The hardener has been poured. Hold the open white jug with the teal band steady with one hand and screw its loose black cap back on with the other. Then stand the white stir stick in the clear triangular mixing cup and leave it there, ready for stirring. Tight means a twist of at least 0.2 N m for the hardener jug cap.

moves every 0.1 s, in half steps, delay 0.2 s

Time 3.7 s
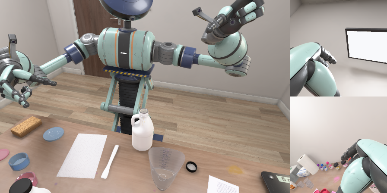C532 R428563352593535487486501401072t515488623i515606624m506544574r490540566e363594448 L544505342448503415444574537072t515512623i515394624m506456574r490460566e613565435

L458522515470510437500e498502499
L457534516472510434500e498502496
L460548516475510433500e499506495
L465564512478510433500e496506495
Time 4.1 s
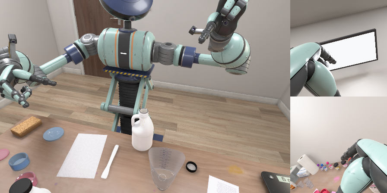C532 R428563352593535487486501401072t515488623i515606624m506544574r490540566e363594447 L535509345444509417487597520072t515512623i515394624m506456574r490460566e614564439

L473578510482510433500e497504493
L479586511484512434500
L488594512486512433500
L501602510490512435500
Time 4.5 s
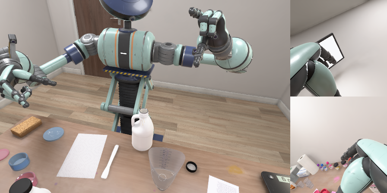C532 R428563352593535487486501401072t515488623i515606624m506544574r490540566e363594447 L528524347446524419536593503072t515512623i515394624m506456574r490460566e616564443

L511604509493512438500
L517606510497512440500
L526602511497512442500
L532598512500510446500
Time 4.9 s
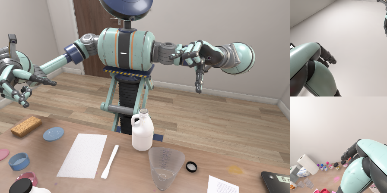C532 R428563352593535487486501401072t515488623i515606624m506544574r490540566e363594447 L529548349454542422575566492072t515512623i515394624m506456574r490460566e617564447

L537592513504510451500
L538584514504510455500
L540574515503510460500
L539566517506508464500
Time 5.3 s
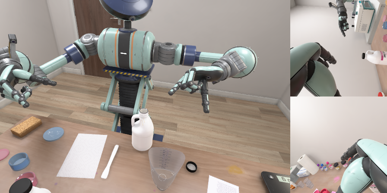C532 R428563352593535487486501401072t515488623i515606624m506544574r490540566e363594447 L538571352469559425594529483072t515512623i515394624m506456574r490460566e619564451

L537556516507506469500
L534546513506506475500
L528536512505504480500
L522526511503504483500
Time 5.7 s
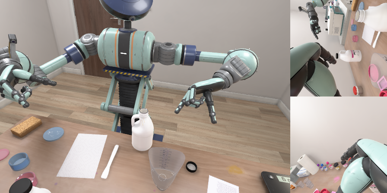C532 R428563352593535487486501401072t515488623i515606624m506544574r490540566e363594447 L546584355479568429597508478072t515512623i515394624m506456574r490460566e619564453

L514516508502502489500
L509508505
L502502504501500498500
hold
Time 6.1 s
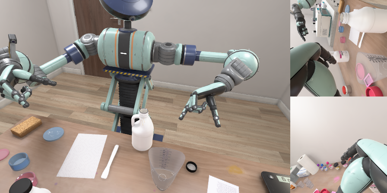C532 R428563352593535487486501401072t515488623i515606624m506544574r490540566e363594447 L550589356483570431597500477072t515512623i515394624m506456574r490460566e619564454

hold
hold
hold
hold
